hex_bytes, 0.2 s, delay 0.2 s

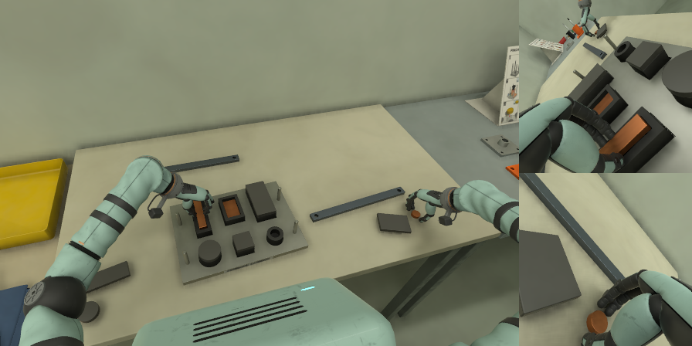R 477 711 528, 0 100 0, -39 0 92, 32, tips 13 17 104, 18 62 105, 4 62 105. L -144 675 493, 1 100 1, -94 1 -35, 15, tips 12 -26 104, 18 -53 105, 3 -54 105. Base. Camera 1583, 2 72 69, 100 -3 0

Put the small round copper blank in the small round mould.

800800800800800800B718008008007F98237FB8008337FB7FF8037ED800800800C927F384A80E8037C180E7FF7D0809800800800
